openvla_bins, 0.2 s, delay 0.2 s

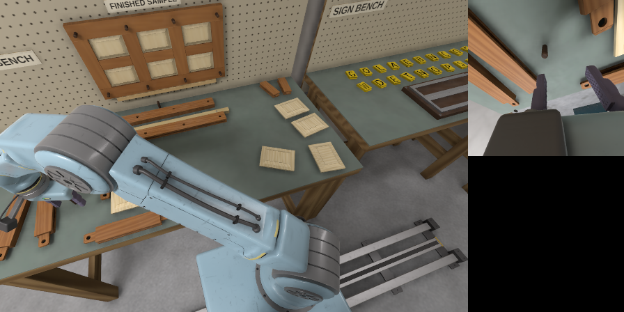R -479 127 618, 1 59 81, 100 -3 1, 56. Base. Camera 635, 0 -59 -80

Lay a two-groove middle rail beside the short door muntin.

107 139 126 128 113 109 200 128 128 128
